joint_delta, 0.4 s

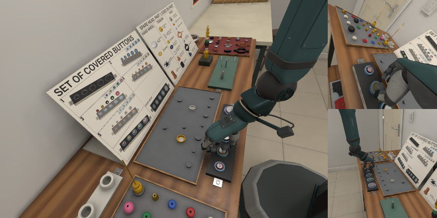R joints -49 49 125 -31 0, 358 360 25, 0 0 -100, 66 75 0, 5, tips 18 33 105, 18 62 108, 6 43 74. Torso joints 726. Camera 253 643 474, 55 -49 -68, -74 -67 -12

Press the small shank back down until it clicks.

R500523486493500501t500499502i500500500m500500500
